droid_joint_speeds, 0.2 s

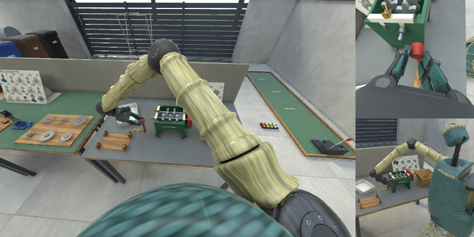R joints 110 -8 43 79 112 91 12, 749 44 182, -3 -69 -72, -85 39 -34, 29. Torso joints 702. Base. Head -19 46. Camera 127 -27 791, 66 -23 -72, -32 -95 0

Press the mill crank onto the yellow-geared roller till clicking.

[-0.20, -0.14, -0.09, -0.67, -0.03, 0.24, -0.44, 1.00, 0.000, 0.000, 0.000, 0.00, 0.00, 0.00]
